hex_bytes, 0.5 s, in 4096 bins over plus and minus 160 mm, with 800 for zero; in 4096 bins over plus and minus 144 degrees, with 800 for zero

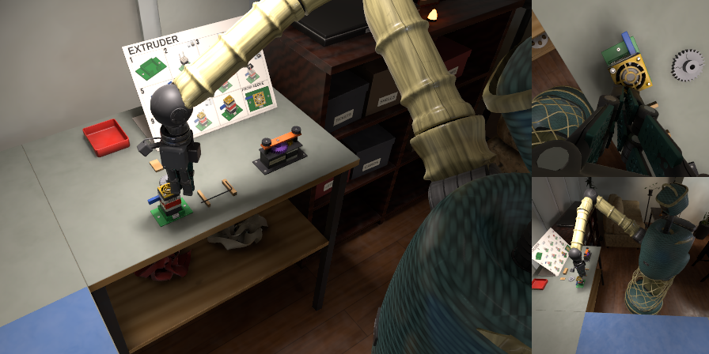R -179 794 807, 0 100 0, 15 0 99, 5. Base. Camera 895, 2 68 73, 100 -2 0

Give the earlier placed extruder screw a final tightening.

85A74F80C7FF805B20FFA800800800
